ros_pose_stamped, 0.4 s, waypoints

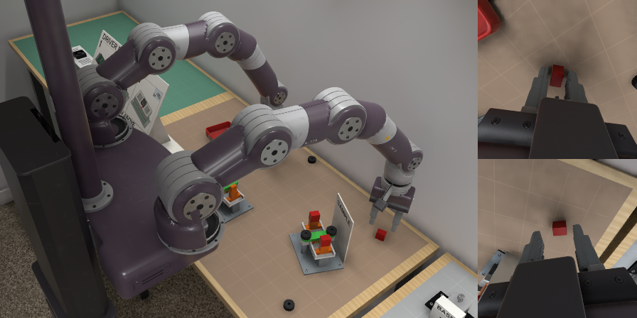R 571 -291 57, 0 1 -100, 47 -88 -1, 45. L 533 123 27, 0 1 -100, 73 -69 -1, 28. Base. Camera -259 -756 1001, 47 60 -65, 80 -60 1
right_pose: {position: {x: 0.5714, y: -0.2911, z: 0.0574}, orientation: {x: -0.971, y: -0.240, z: 0.002, w: 0.004}}
right_gripper: {position: 0.0448}
left_pose: {position: {x: 0.5329, y: 0.1229, z: 0.0271}, orientation: {x: -0.919, y: -0.395, z: -0.003, w: 0.005}}
left_gripper: {position: 0.0278}
base: {forward: 0.0000, left: 0.0000, turn_left: 0.000}

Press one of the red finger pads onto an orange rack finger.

right_pose: {position: {x: 0.5711, y: -0.2919, z: 0.0580}, orientation: {x: -0.971, y: -0.240, z: 0.002, w: 0.004}}
left_pose: {position: {x: 0.5329, y: 0.1229, z: 0.0231}, orientation: {x: -0.917, y: -0.399, z: 0.002, w: 0.005}}
